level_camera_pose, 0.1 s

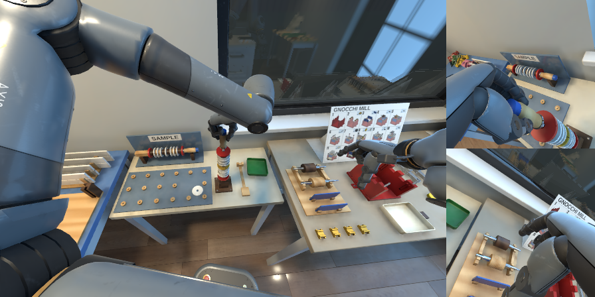R 398 375 269, 0 100 0, 15 0 99, 71, tips 17 -13 122, 29 105 124, 6 44 76, -13 41 69. L 1 368 404, 1 100 1, 88 0 -47, 18, tips 17 -29 123, 25 -64 124, 6 -64 124, -13 -42 57. Head 8 47. Camera 714, 0 73 68, 100 0 0
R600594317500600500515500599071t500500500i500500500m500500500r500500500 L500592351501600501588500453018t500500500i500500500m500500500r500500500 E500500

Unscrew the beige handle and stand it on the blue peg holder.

R600594317500600500515500599069i500497501m500500499r500500497 L500592351501600501588500453004t503473490i499513496m500514494
